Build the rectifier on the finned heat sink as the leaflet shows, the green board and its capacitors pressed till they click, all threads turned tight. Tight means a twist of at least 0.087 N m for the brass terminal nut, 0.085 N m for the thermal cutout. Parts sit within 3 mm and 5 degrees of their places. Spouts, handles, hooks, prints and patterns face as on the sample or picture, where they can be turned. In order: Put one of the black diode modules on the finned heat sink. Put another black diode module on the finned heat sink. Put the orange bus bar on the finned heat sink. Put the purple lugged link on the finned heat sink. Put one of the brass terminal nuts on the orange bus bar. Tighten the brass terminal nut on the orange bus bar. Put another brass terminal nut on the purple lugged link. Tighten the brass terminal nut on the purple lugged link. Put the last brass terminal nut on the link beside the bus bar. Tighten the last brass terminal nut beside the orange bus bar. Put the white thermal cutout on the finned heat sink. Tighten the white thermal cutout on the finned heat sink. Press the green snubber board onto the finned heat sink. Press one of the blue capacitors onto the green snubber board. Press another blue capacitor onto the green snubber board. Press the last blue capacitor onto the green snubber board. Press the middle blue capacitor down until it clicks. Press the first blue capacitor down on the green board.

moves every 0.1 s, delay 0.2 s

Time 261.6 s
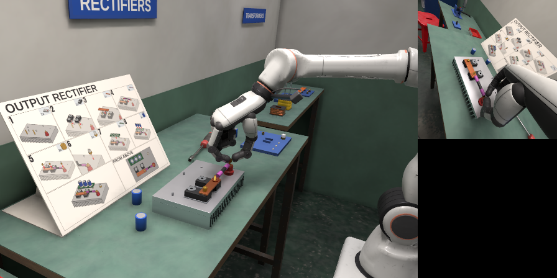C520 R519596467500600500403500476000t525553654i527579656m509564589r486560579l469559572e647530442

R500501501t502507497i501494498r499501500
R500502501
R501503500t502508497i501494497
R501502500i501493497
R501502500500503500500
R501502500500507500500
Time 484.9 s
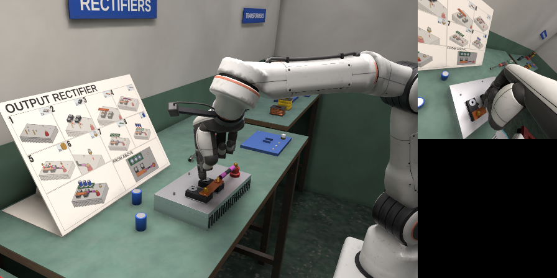C520 R502593440499600505482495598000t530562614i525567677m508562605r486557594l468555585e612532439

R502506499
R502505499i500498500
R502504500
R501503500i500499500
Ri500499500
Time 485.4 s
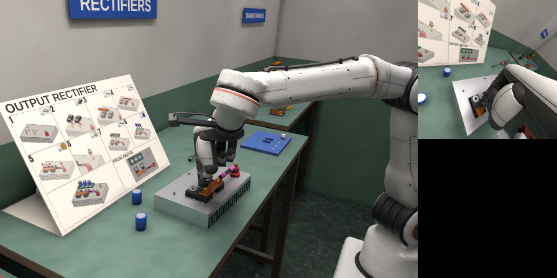C520 R502597438499600505482495598000t530563614i525568677m508562605r486557594l468555585e611532439

R501501501i500501500
R501501501
hold
Ri499503501
Ri499504502
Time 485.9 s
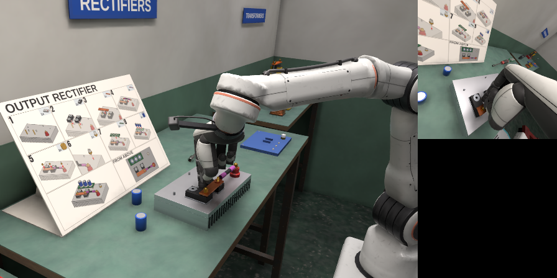C520 R502599438499600505483495598000t530563614i525567676m508562605r486557594l468555585e612532439

hold
Ri500501500
Ri500497499
Ri500498499
hold
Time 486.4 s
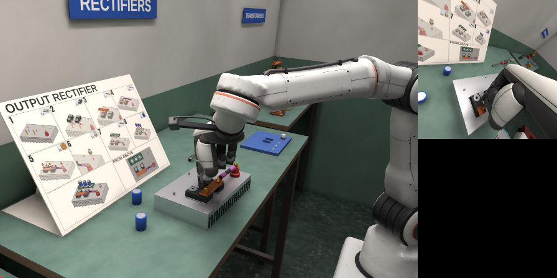C520 R502599438499600505482495598000t530563614i524569677m508562605r486557594l468555585e612532439

Ri500501500
Ri500503501
R501498500
R501497500i499503501
R502496500
